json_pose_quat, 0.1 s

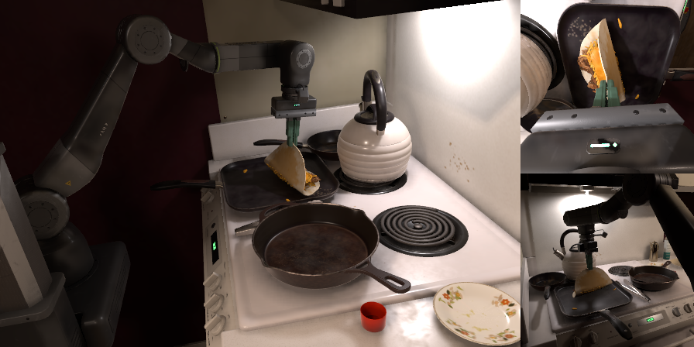R 243 -610 136, -2 12 -99, -12 99 12, 2. Camera -803 -417 557, 90 -8 -43, -14 -98 -10
{"arm": {"position": [0.243, -0.610, 0.136], "rotation": [0.005, 0.059, -0.996, -0.060], "gripper": 0.002}}

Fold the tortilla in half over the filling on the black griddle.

{"arm": {"position": [0.245, -0.623, 0.124], "rotation": [0.007, 0.093, -0.994, -0.056], "gripper": 0.005}}
